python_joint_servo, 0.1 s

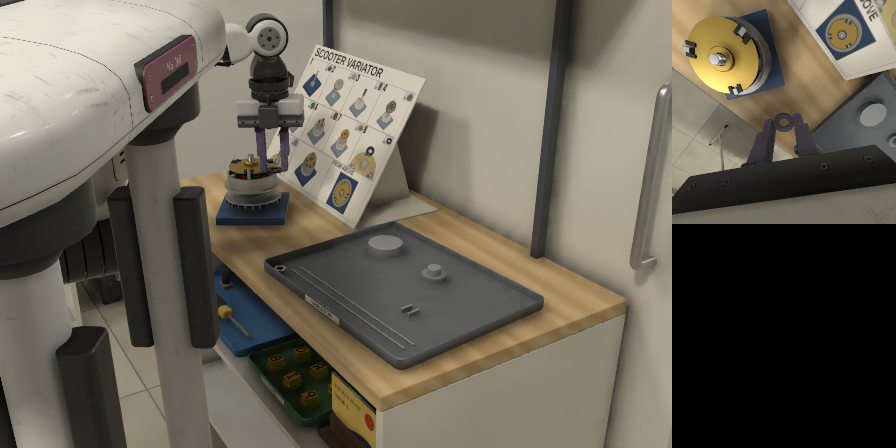R joints -33 104 77 103 72 99 104, 683 -171 134, 0 -1 -100, 4 -100 1, 26. Torso joints 562. Base. Camera -541 -380 558, 91 8 -40, 8 -100 -1
arm.servo_j([-0.577, 1.820, 1.337, 1.802, 1.265, 1.723, 1.817])
arm.gripper.move(0.026)
torso.move(0.562)
base.move(0.000, 0.000, 0.000)

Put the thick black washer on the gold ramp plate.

arm.servo_j([-0.589, 1.806, 1.326, 1.674, 1.303, 1.770, 2.190])
arm.gripper.move(0.017)
torso.move(0.563)
